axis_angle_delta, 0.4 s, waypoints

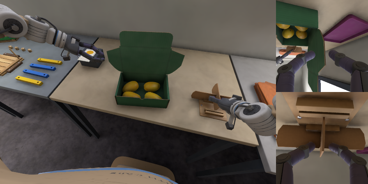R 483 -273 67, 74 -1 -67, 1 100 0, 26, tips 0 -21 146, 0 21 147. L 519 288 183, 37 -70 -61, 88 47 0, 26, tips 0 21 146, 0 -21 147. Base. Head 13 52. Camera 99 17 526, 59 14 -80, 22 -97 0

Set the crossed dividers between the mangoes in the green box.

right position: -1.7 -0.2 2.4; rotation: 0.02 0.02 1.00 3.1; gripper: 2.6; thumb: 0.0 0.0 0.0; index: 0.0 0.0 0.0
left position: 0.0 0.0 0.0; gripper: 2.6; thumb: 0.0 0.0 0.0; index: 0.0 0.0 0.0
base: 0.0 0.0 0.0
